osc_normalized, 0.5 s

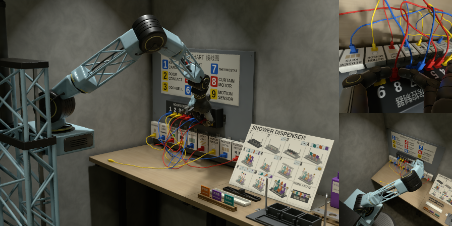R 819 -159 229, 45 29 -85, 1 94 34, 14, tips 0 -21 157, 30 126 156, 0 16 160, -30 130 152. Base. Camera -885 -1632 700, 69 70 -18, 71 -70 0

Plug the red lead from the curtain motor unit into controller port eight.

[0.001, -0.001, 0.004, 0.000, 0.000, 0.000, 0.70, 0.000, -0.002, -0.001, 0.000, -0.006, 0.006, 0.000, 0.018, -0.001, 0.000, -0.030, 0.024, 0.000, 0.000, 0.000]
